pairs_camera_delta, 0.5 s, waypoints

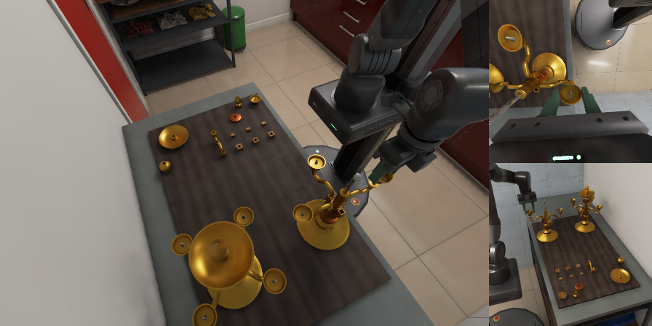R 315 23 542, 1 55 84, 90 -38 23, 42. Base. Camera 1581, -4 -54 -84

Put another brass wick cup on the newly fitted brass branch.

position x=+0 y=+7 z=+13 rotation rx=+0.0 ry=+0.0 rz=+0.0 grip=-10 | base forward=+0 left=+0 turn_left=+0.0
